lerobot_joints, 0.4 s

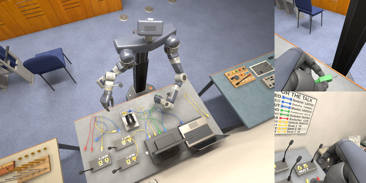R joints 83 63 -35 121 43 -100 47, 410 -470 475, 46 -3 -89, 60 -72 34, 20, tips 15 23 124, 15 71 125, 7 43 74, -10 40 66, -21 39 60. L joints 4 51 -71 50 92 -106 -67, 330 22 112, -49 39 -77, 61 80 2, 1, tips 15 -35 124, 16 -59 125, 6 -44 65, -10 -41 58, -22 -41 52. Torso joints 709. Base. Camera 796 -407 1477, -40 16 -90, 37 93 0
{"right_j1.pos": 83.4, "right_j2.pos": 63.0, "right_j3.pos": -35.2, "right_j4.pos": 121.2, "right_j5.pos": 42.9, "right_j6.pos": -99.9, "right_j7.pos": 46.8, "right_grip.pos": 20, "right_thumb_x.pos": 14.9, "right_thumb_y.pos": 22.9, "right_thumb_z.pos": 124.3, "right_index_x.pos": 15.1, "right_index_y.pos": 71.3, "right_index_z.pos": 125.4, "right_middle_x.pos": 6.5, "right_middle_y.pos": 43.5, "right_middle_z.pos": 73.9, "right_ring_x.pos": -9.8, "right_ring_y.pos": 40.2, "right_ring_z.pos": 65.9, "right_little_x.pos": -21.5, "right_little_y.pos": 38.6, "right_little_z.pos": 59.8, "left_j1.pos": 3.7, "left_j2.pos": 51.2, "left_j3.pos": -71.5, "left_j4.pos": 50.3, "left_j5.pos": 91.7, "left_j6.pos": -106.4, "left_j7.pos": -67.1, "left_grip.pos": 1, "left_thumb_x.pos": 15.4, "left_thumb_y.pos": -35.5, "left_thumb_z.pos": 124.4, "left_index_x.pos": 15.7, "left_index_y.pos": -59.1, "left_index_z.pos": 125.4, "left_middle_x.pos": 6.4, "left_middle_y.pos": -44.2, "left_middle_z.pos": 64.7, "left_ring_x.pos": -9.6, "left_ring_y.pos": -40.7, "left_ring_z.pos": 57.7, "left_little_x.pos": -21.6, "left_little_y.pos": -40.7, "left_little_z.pos": 52.4, "t1.pos": 708.7, "forward.pos": 0.0, "left.pos": 0.0, "turn_left.pos": 0.0}

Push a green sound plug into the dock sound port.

{"right_j1.pos": 83.5, "right_j2.pos": 62.9, "right_j3.pos": -35.3, "right_j4.pos": 121.3, "right_j5.pos": 42.8, "right_j6.pos": -99.9, "right_j7.pos": 46.8, "right_grip.pos": 20, "right_thumb_x.pos": 14.5, "right_thumb_y.pos": 23.4, "right_thumb_z.pos": 124.5, "right_index_x.pos": 15.0, "right_index_y.pos": 71.4, "right_index_z.pos": 125.3, "right_middle_x.pos": 6.5, "right_middle_y.pos": 43.7, "right_middle_z.pos": 73.9, "right_ring_x.pos": -9.9, "right_ring_y.pos": 40.7, "right_ring_z.pos": 65.8, "right_little_x.pos": -21.3, "right_little_y.pos": 38.6, "right_little_z.pos": 59.9, "left_j1.pos": 13.5, "left_j2.pos": 52.3, "left_j3.pos": -65.9, "left_j4.pos": 64.3, "left_j5.pos": 94.3, "left_j6.pos": -104.9, "left_j7.pos": -40.5, "left_grip.pos": 0, "left_thumb_x.pos": 17.4, "left_thumb_y.pos": -50.8, "left_thumb_z.pos": 118.1, "left_index_x.pos": 18.2, "left_index_y.pos": -43.9, "left_index_z.pos": 119.3, "left_middle_x.pos": 6.3, "left_middle_y.pos": -45.0, "left_middle_z.pos": 63.4, "left_ring_x.pos": -10.6, "left_ring_y.pos": -42.1, "left_ring_z.pos": 56.3, "left_little_x.pos": -21.5, "left_little_y.pos": -41.4, "left_little_z.pos": 51.0, "t1.pos": 709.6, "forward.pos": -0.1, "left.pos": 0.2, "turn_left.pos": 0.0}
